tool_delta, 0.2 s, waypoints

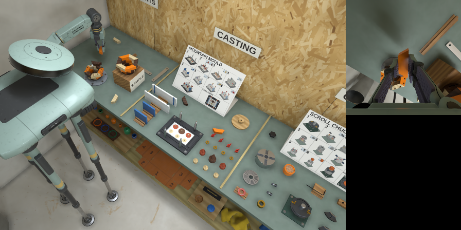R -430 1153 1389, -1 100 2, 100 1 0, 22. Base. Camera 1318, 4 81 59, 100 -5 0

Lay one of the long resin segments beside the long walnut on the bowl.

R440503485500498473491
